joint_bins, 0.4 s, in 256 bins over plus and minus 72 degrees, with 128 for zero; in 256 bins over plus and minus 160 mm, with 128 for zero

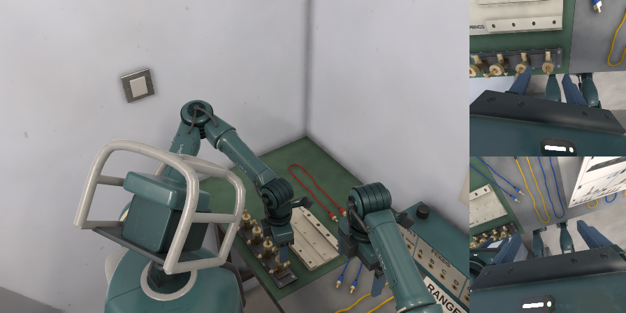R joints 100 22 -74 98 -78 108 -101, 413 -51 268, 0 0 -100, 0 -100 0, 110. L joints 114 51 -118 130 -84 74 -116, 342 184 116, 0 0 -100, -18 -98 0, 60. Torso joints 350. Base. Camera -5 -517 1096, 26 73 -64, 92 -39 -8

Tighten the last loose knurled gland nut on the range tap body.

128 128 128 128 128 128 128 255 137 130 137 130 142 138 127 140 128 128 128 128
